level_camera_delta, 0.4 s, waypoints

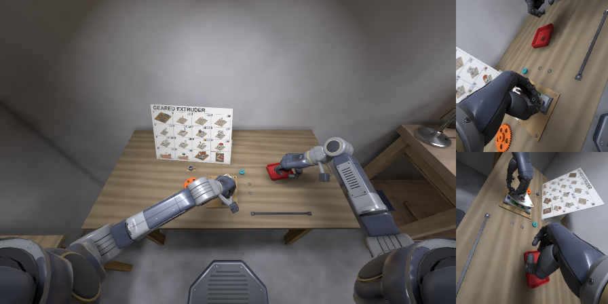R 251 606 370, 0 100 0, -94 0 34, 10, tips 17 29 107, 18 65 108, 6 43 74, -10 40 66, -21 39 60. L -3 653 302, 0 100 0, -57 0 -82, 17, tips 15 -30 124, 24 -62 125, 6 -61 125, -10 -42 56, -22 -42 51. Base. Head 0 50. Camera 733, 0 77 64, 100 0 0

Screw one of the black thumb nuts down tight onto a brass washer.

Rt500500500i500500500m500500500r500500500l501500500 L500510500500500500485t501489497i499506498m500505498r500501501l500500500 B500500500
